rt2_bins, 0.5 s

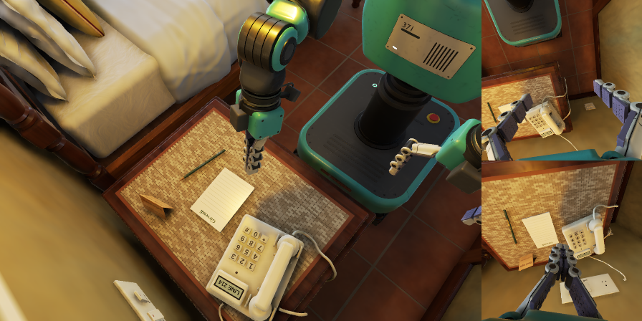R 613 -100 203, 31 10 -95, 31 93 20, 0. L 465 178 250, 0 0 -100, 0 100 0, 116. Camera 778 89 733, -27 -36 -89, -69 72 -8

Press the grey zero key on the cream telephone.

0 174 172 83 144 105 98 255 128 128 128 128 128 128 0
